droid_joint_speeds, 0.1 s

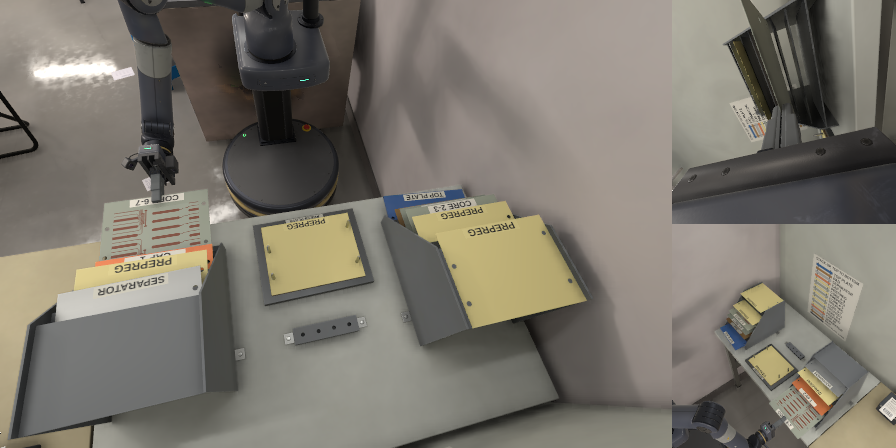R joints 50 72 85 -52 -76 108, 565 -340 96, 100 0 0, 0 0 -100, 0. Torso joints 524. Base. Camera 1041 -71 798, -42 17 -89, 22 97 8

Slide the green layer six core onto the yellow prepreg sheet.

[0.31, -0.12, 0.59, -0.23, -0.35, -0.34, 1.00, 0.000, 0.000, 0.000, 0.00]
